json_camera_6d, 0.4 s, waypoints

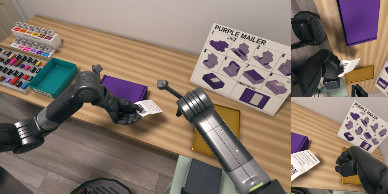R 127 54 670, -21 54 81, 56 -61 56, 5, tips 14 37 125, 21 56 125, 4 57 125, -12 58 122, -27 60 109. L -27 49 681, 93 15 34, 36 -59 -72, 0, tips 15 -42 124, 21 -53 125, 4 -51 125, -12 -47 122, -28 -49 110. Base. Camera 754, 2 -56 -83
{"right": {"position": [0.127, 0.054, 0.670], "rotation": [-0.799, -0.576, 0.174, 0.562, -0.611, 0.557], "gripper": 0.005, "thumb": [0.014, 0.037, 0.125], "index": [0.021, 0.056, 0.125], "middle": [0.004, 0.057, 0.125], "ring": [-0.012, 0.058, 0.122], "little": [-0.027, 0.060, 0.109]}, "left": {"position": [-0.027, 0.049, 0.681], "rotation": [-0.097, -0.793, 0.601, 0.358, -0.592, -0.722], "gripper": 0.000, "thumb": [0.015, -0.042, 0.124], "index": [0.021, -0.053, 0.125], "middle": [0.004, -0.051, 0.125], "ring": [-0.012, -0.047, 0.122], "little": [-0.028, -0.049, 0.110]}, "base": [0.000, 0.000, 0.000]}

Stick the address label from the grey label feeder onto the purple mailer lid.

{"right": {"position": [0.014, -0.037, 0.751], "rotation": [-0.838, -0.526, 0.147, 0.499, -0.628, 0.597], "gripper": 0.005, "thumb": [0.015, 0.037, 0.125], "index": [0.021, 0.057, 0.125], "middle": [0.004, 0.057, 0.126], "ring": [-0.012, 0.058, 0.122], "little": [-0.027, 0.060, 0.109]}, "left": {"position": [-0.093, -0.019, 0.745], "rotation": [-0.558, -0.666, 0.495, 0.312, -0.721, -0.618], "gripper": 0.000, "thumb": [0.015, -0.058, 0.118], "index": [0.020, -0.044, 0.121], "middle": [0.004, -0.044, 0.122], "ring": [-0.012, -0.047, 0.122], "little": [-0.028, -0.050, 0.109]}, "base": [0.000, 0.000, 0.000]}
